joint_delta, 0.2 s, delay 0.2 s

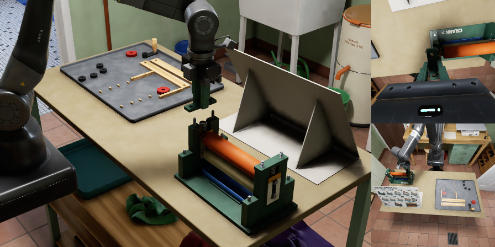R joints 29 31 80 0 69 -28, 467 -296 215, 0 1 -100, -1 -100 -1, 23. Torso joints 499. Base. Camera -288 -1275 890, 50 70 -51, 81 -59 -1

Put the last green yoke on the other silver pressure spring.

R515516493496488470478 B500500500
